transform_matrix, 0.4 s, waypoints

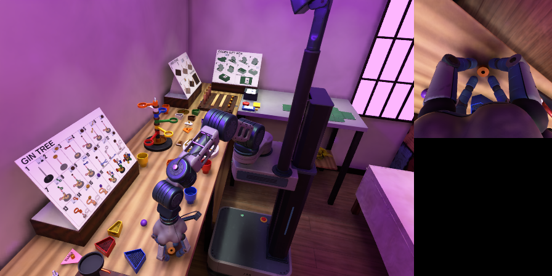R 314 599 20, 0 0 -100, 18 98 0, 41, tips 0 -30 158, 30 0 158, 0 30 158, -30 0 158. Base. Camera 102 1100 802, 17 -84 -51, -97 -23 4
matrix: -0.984 0.178 -0.003 0.314 0.178 0.984 -0.002 0.599 0.002 -0.002 -1.000 0.020; gripper: 0.041; thumb: 0.000 -0.030 0.158; index: 0.030 0.000 0.158; middle: 0.000 0.030 0.158; ring: -0.030 0.000 0.158
base: 0.000 0.000 0.000

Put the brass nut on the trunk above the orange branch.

matrix: -0.984 0.178 -0.001 0.314 0.178 0.984 0.000 0.599 0.001 0.000 -1.000 0.018; ring: -0.031 0.000 0.158
